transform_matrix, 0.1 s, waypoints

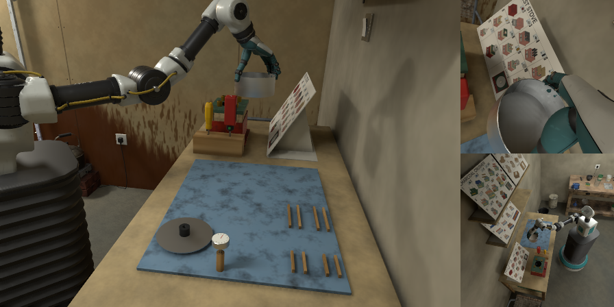R 720 -216 313, 0 0 -100, 100 0 0, 96, tips 15 -22 117, 21 119 115, 4 116 120, -12 113 118, -28 110 98. Base. Camera 50 -1031 505, 53 75 -40, 82 -57 3
matrix: -0.004 1.000 -0.003 0.720 1.000 0.004 0.000 -0.216 0.000 -0.003 -1.000 0.313; gripper: 0.096; thumb: 0.015 -0.022 0.117; index: 0.021 0.119 0.115; middle: 0.004 0.116 0.120; ring: -0.012 0.113 0.118; little: -0.028 0.110 0.098
base: 0.000 0.000 0.000

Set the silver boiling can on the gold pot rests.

matrix: -0.001 1.000 0.002 0.719 1.000 0.001 0.003 -0.217 0.003 0.002 -1.000 0.314; thumb: 0.014 -0.011 0.121; index: 0.019 0.113 0.118; middle: 0.005 0.105 0.123; ring: -0.011 0.109 0.119
base: 0.014 0.013 0.057
